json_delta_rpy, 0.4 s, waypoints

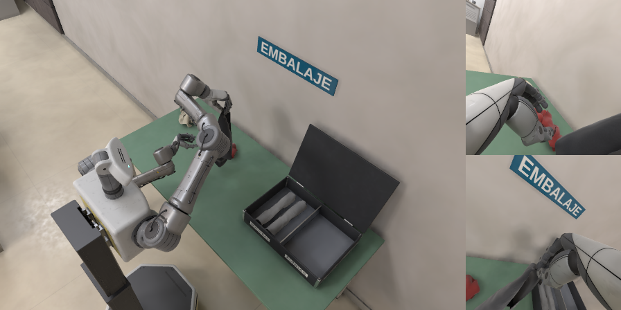R 706 121 518, 16 -10 -98, 85 -50 19, 0, tips 19 49 131, 25 62 135, 7 59 134, -11 56 131. L 621 265 241, 83 -36 -41, -40 -92 0, 39, tips 14 -23 134, 25 -79 135, 7 -78 135, -12 -79 132. Base. Camera -154 -811 1603, 47 47 -75, 72 -69 2

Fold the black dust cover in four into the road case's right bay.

{"right": {"position": {"x": -3.4, "y": -8.0, "z": 0.5}, "rotation": {"roll": 0.6, "pitch": 1.1, "yaw": 10.9}, "thumb": {"thumb_x": 1.0, "thumb_y": 17.6, "thumb_z": -8.2}, "index": {"index_x": -2.9, "index_y": -16.1, "index_z": -6.8}, "middle": {"middle_x": -0.4, "middle_y": -5.9, "middle_z": -3.1}, "ring": {"ring_x": 0.0, "ring_y": 0.2, "ring_z": 0.0}}, "left": {"position": {"x": -8.9, "y": 12.2, "z": 6.4}, "rotation": {"roll": -0.5, "pitch": -0.4, "yaw": -8.5}, "thumb": {"thumb_x": -0.5, "thumb_y": 0.1, "thumb_z": 0.0}, "index": {"index_x": 0.0, "index_y": -0.1, "index_z": 0.0}, "middle": {"middle_x": 0.0, "middle_y": -0.1, "middle_z": 0.0}, "ring": {"ring_x": 0.0, "ring_y": -0.1, "ring_z": 0.0}}}
